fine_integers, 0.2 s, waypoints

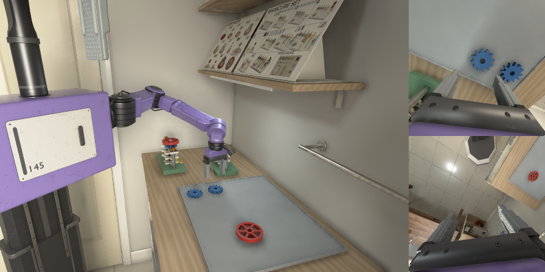R 508 -166 581, 0 0 -100, 0 100 0, 94. L 265 565 80, -2 0 -100, -39 -92 1, 78. Base. Camera 764 -285 572, -52 80 -30, 84 55 1
50776,-16580,58138,0,31414,-3,9400,26547,56544,8026,30731,-6177,-355,7758,0,0,0

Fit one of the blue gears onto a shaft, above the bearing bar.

50817,-16558,58119,-9,31419,-4,9400,28334,54797,5996,30775,-6203,-6,7758,3,-1,0
